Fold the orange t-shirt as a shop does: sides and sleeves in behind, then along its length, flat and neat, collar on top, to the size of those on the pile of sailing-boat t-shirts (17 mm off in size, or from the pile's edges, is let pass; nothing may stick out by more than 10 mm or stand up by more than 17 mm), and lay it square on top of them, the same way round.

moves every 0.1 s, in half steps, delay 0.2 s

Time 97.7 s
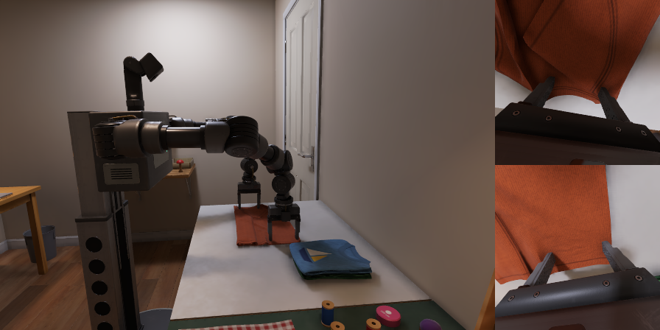C511 R529617490500600500600500508089e493517451 L496617578498600500400498492083e477517626

R502504500 L500492502
R504504501 L500480500
R506504501 L504466497500500498500
R506504499 L507460493501500496500
R506504499 L514466488
L523478481500500500497
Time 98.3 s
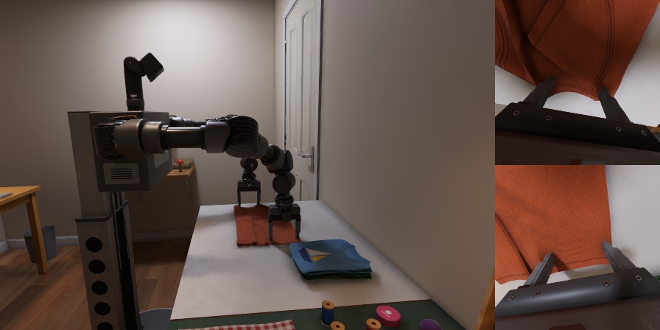C511 R530617491500600499600500508089e493517452 L497612578499600500400499492084e477513627

R504504501 L536488470500500500500
L545490463
L554492456
L561492451500500500497
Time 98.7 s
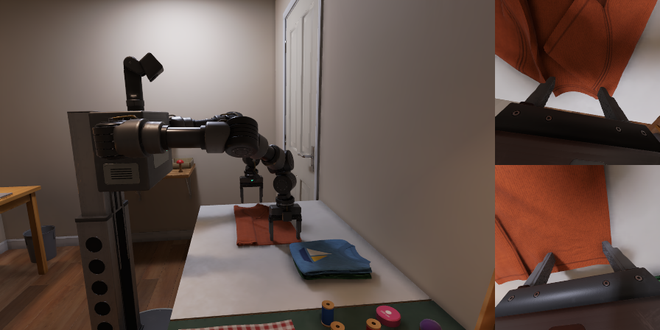C511 R530617491500600500600500508089e493518452 L502608573499600500400499492081e480511620

L563494449
L563496449
L558498455
L553502460
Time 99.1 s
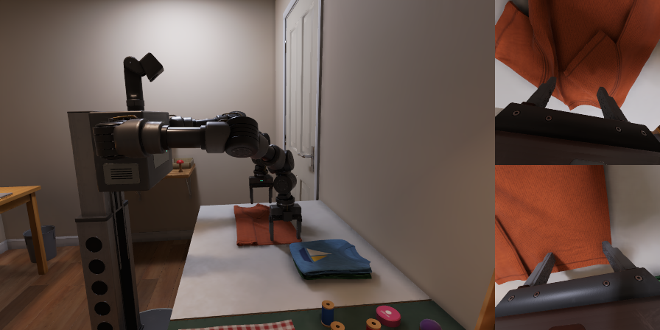C511 R530617491500600500600500508089e493518452 L514606563499600500400499492078e484511607

L547514466
L540526469
L536538474
L529542479
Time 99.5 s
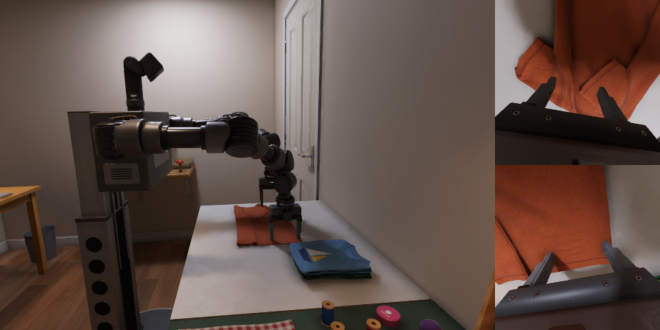C511 R530617491500600500600500508089e493518452 L525608555499600500400499492078e487514594

L522538487
L513528490
L507514495
hold
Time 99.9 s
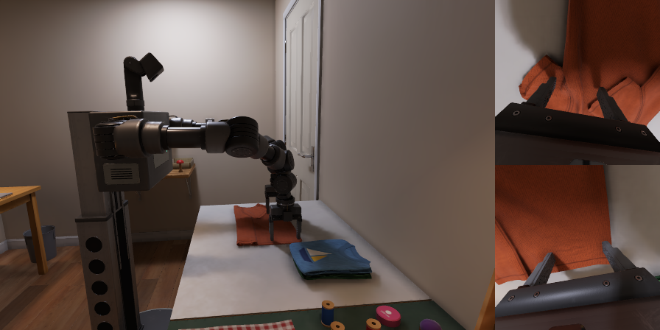C511 R530617491500600500600500508089e493518452 L530616551499600500400499492078e487520586

hold
hold
hold
L502502500
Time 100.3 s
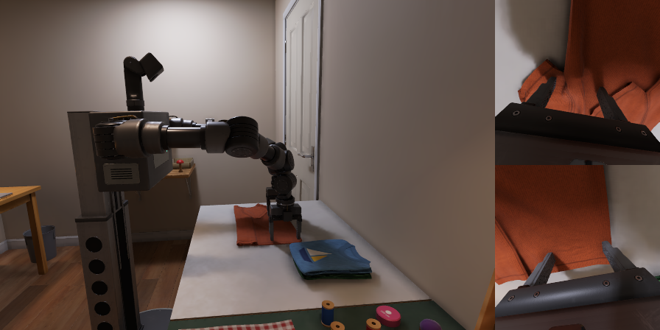C511 R530617491500600500600500508089e493518452 L531617551499600500400499492078e487521585

L502504500
L500506500
L500506500500500500497
L500506500
